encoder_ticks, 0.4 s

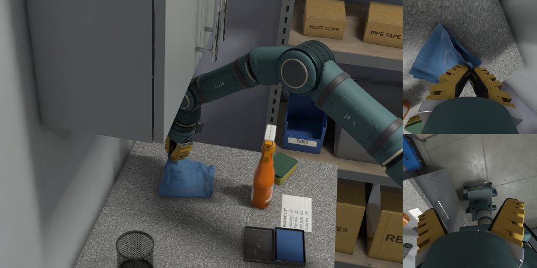R joints -43 37 -9 104 -14 52 44, 459 75 248, 0 0 -100, 0 -100 0, 87. L joints 57 44 -19 68 5 39 67, 296 796 77, 3 20 -98, 66 73 17, 1. Torso joints 185. Camera -905 384 1058, 78 22 -59, 31 -95 5
1563,2465,1941,3229,1892,2643,2551,87,2696,2549,1828,2821,2110,2495,2813,1,185

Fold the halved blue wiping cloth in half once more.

1563,2465,1941,3229,1892,2643,2550,87,2719,2472,1849,2941,2046,2401,2641,1,185
